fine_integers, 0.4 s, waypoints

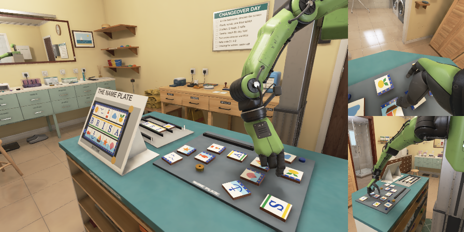R -40 -638 71, 3 45 -89, 64 -69 -32, 42, tips 15 8 125, 15 86 125, 6 44 74, -10 40 66. Base. Camera 62 -1156 367, -64 70 -32, 74 67 -3
-3965,-63845,7064,-25460,-9183,-2590,4221,1519,764,12469,1460,8594,12537,649,4377,7416,-1008,4042,6604,0,0,0

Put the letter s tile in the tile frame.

-3254,-70567,6472,-28447,-2424,-2723,4223,1515,807,12471,1456,8542,12539,650,4378,7426,-1005,4046,6527,2,0,-1
